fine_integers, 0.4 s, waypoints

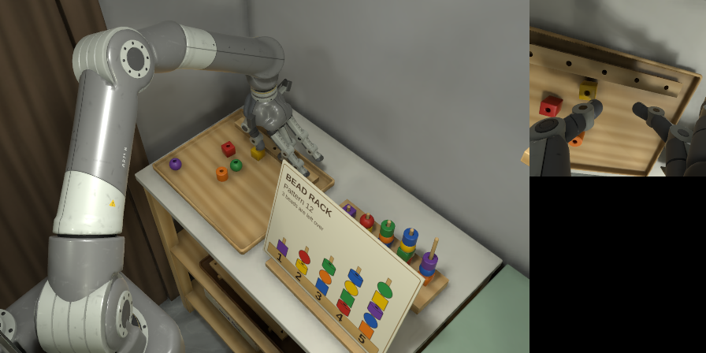R 669 182 75, 0 -6 -100, 10 -99 6, 44, tips 0 -35 176, 30 123 159, 0 32 178, -30 123 158. Base. Camera -20 -485 1116, 45 46 -77, 67 -74 -5
66905,18211,7505,30813,1469,-58,4395,0,-3478,17601,3034,12276,15879,0,3247,17835,-3034,12329,15835,0,0,0

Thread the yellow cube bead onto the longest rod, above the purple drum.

67382,23320,6102,30894,-749,-19,4443,0,-3527,17591,3034,12487,15675,0,3214,17830,-3034,12520,15663,9,1,1
